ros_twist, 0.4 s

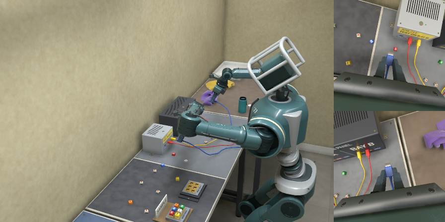R 511 -455 136, 43 1 -91, 3 -100 0, 19. L 489 82 136, 42 1 -91, 3 -100 0, 19. Base. Camera -196 1533 1066, 42 -80 -43, -89 -45 -3

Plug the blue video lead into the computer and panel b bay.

right_twist: {linear: {x: 0.075, y: 0.063, z: -0.129}, angular: {x: 0.00, y: 0.01, z: 0.00}}
right_gripper: {position: 0.000}
left_twist: {linear: {x: 0.080, y: -0.061, z: -0.129}, angular: {x: 0.00, y: 0.00, z: 0.00}}
left_gripper: {position: 0.000}
cmd_vel: {linear: {x: 0.000, y: 0.000}, angular: {z: 0.000}}
